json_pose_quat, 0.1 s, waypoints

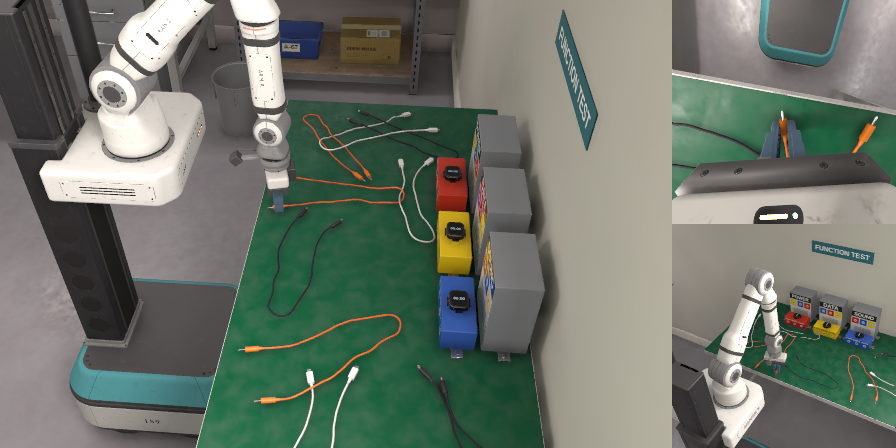R 384 -42 12, 0 0 -100, -25 97 0, 9. Base. Camera 624 -1261 1090, -6 73 -68, 100 8 0
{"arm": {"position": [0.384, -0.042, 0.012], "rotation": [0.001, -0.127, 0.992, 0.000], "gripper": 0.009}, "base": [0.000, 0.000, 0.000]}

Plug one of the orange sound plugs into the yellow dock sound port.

{"arm": {"position": [0.384, -0.040, 0.010], "rotation": [0.001, -0.131, 0.991, -0.001], "gripper": 0.000}}
